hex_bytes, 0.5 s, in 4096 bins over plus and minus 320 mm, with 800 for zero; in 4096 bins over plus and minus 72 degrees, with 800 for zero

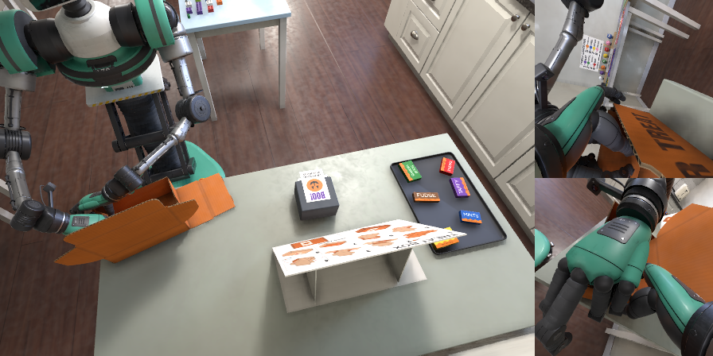R -534 881 335, 0 100 -8, 98 2 21, 30, tips 10 29 125, 24 75 125, 6 75 125, -10 43 53, -22 41 52. L -583 883 377, -26 81 -53, 96 23 -14, 92, tips 15 10 123, 24 -97 125, 6 -97 125, -11 -40 68, -22 -39 60. Base. Camera 927, -3 86 52, 100 4 0

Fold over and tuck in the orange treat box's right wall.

804801806800800800AEB8067C88008017F38008007EC7FF7FE7FC82D7FF7FA81680080080080080080037A8007E07FC8008008008008008008078007F3800800800800800800
